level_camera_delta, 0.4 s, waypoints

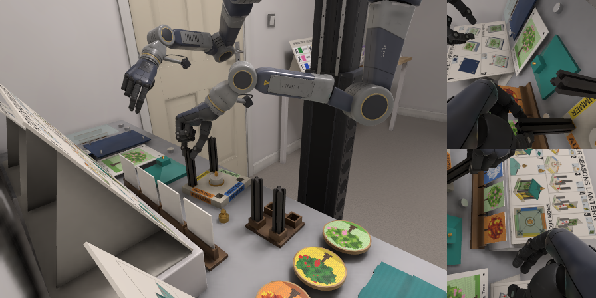R -276 216 800, -46 88 -9, 6 -6 -100, 22, tips 15 28 124, 24 65 125, 6 65 125, -10 40 66, -21 39 59. L -109 304 642, -29 88 -37, 82 3 -57, 4, tips 15 -34 124, 17 -60 125, 7 -45 63, -10 -43 57, -22 -42 51. Base. Camera 1204, -3 42 91, 100 6 0

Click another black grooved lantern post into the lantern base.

R500500500500500500501t500500500i500500500m500500500r500500500l500500500 L500513500500500500496t505466483i506534482m500500500r500500499l500500500 B500500500
